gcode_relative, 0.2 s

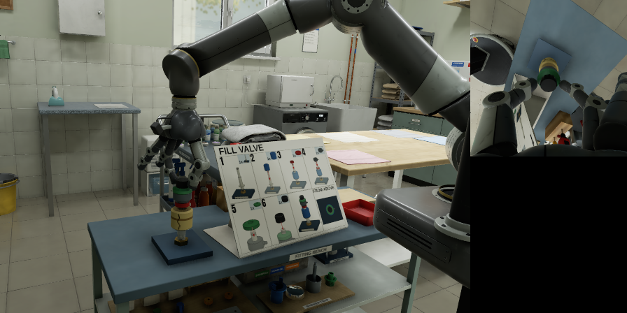R 419 535 977, 0 0 -100, 82 57 0, 42, tips 0 -34 176, 30 125 157, 0 31 178, -30 122 159. Camera -482 702 1259, 92 -31 -23, -31 -95 5

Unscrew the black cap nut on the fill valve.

G91 G1 X-0.1 Y0.6 Z0.8 A0.4 B-0.1 C-22.9 S31.7
M100 (thumb) 0.0 6.7 0.1
M100 (middle) 0.0 -5.3 0.1
M100 (ring) 0.0 -1.2 1.2
